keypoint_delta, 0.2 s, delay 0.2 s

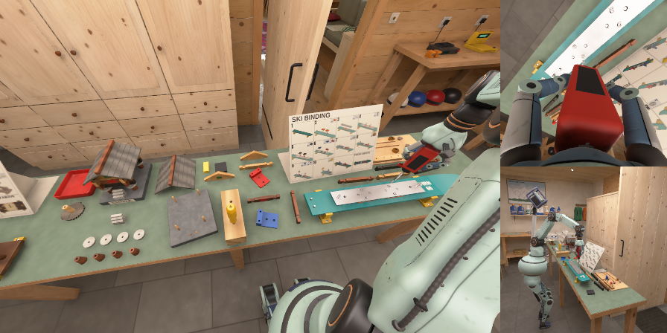R 572 460 389, 0 100 0, -47 0 88, 30, tips 0 -28 145, 7 23 141, -16 5 143. Base. Head -9 52. Camera 678, 0 78 62, 100 0 0

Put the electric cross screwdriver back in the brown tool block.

R491489497499500505503500497t500541472i471462464m540484460 B500500500
